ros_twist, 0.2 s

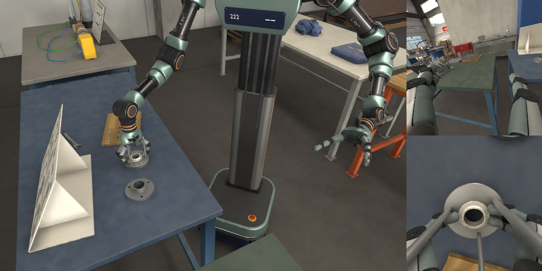R 503 -360 15, 4 6 -100, 83 -56 0, 45, tips 0 -33 130, 12 29 131, -12 29 130. L 467 381 247, 91 -40 -7, -41 -87 -28, 126, tips 0 75 145, 12 -74 147, -12 -74 147. Base. Camera 1235 228 808, -75 -29 -60, -36 93 0

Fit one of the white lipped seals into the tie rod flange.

right_twist: {linear: {x: 0.000, y: -0.001, z: 0.005}, angular: {x: 0.00, y: 0.00, z: 0.00}}
right_gripper: {position: 0.046}
right_thumb: {thumb_x: 0.000, thumb_y: -0.019, thumb_z: 0.008}
right_index: {index_x: 0.000, index_y: 0.015, index_z: 0.000}
right_middle: {middle_x: 0.000, middle_y: 0.015, middle_z: 0.000}
left_twist: {linear: {x: 0.000, y: 0.000, z: 0.000}, angular: {x: 0.00, y: 0.00, z: 0.00}}
left_gripper: {position: 0.126}
left_thumb: {thumb_x: 0.000, thumb_y: 0.000, thumb_z: 0.000}
left_index: {index_x: 0.000, index_y: 0.000, index_z: 0.000}
left_middle: {middle_x: 0.000, middle_y: 0.000, middle_z: 0.000}
cmd_vel: {linear: {x: 0.000, y: 0.000}, angular: {z: 0.00}}
